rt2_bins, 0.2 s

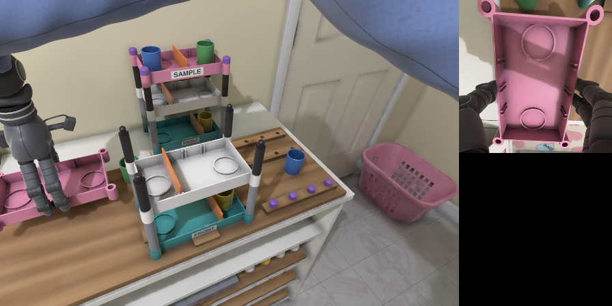R 940 51 96, 0 0 -100, -93 37 0, 120, tips 0 -72 177, 15 71 179, -15 71 179. Base. Camera 383 116 577, 48 -58 -66, -74 -67 6

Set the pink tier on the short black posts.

0 129 128 164 128 128 128 79 128 128 128 128 128 128 128 128 128 128 128 128
